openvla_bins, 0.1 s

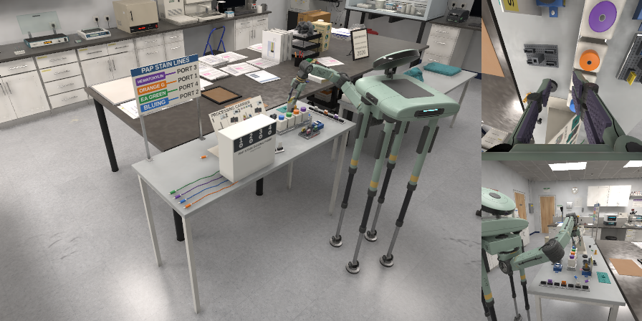R 346 -411 2327, -30 77 57, 66 60 -46, 34. Base. Camera 2023, -1 -83 -55

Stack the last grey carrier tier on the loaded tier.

114 128 139 129 132 123 72 128 128 128
